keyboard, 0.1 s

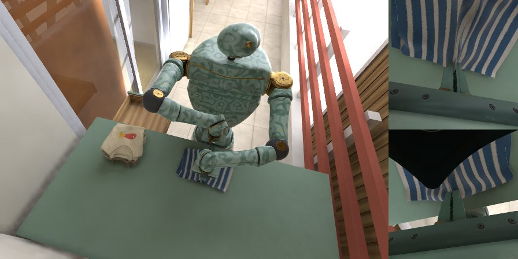R 134 924 517, -2 99 -10, -96 1 28, 2. L 97 943 391, 2 99 11, 96 1 -28, 3. Base. Camera 1811, 4 82 57, 100 -5 0

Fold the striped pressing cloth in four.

R> r1 z40 L> r1 z39
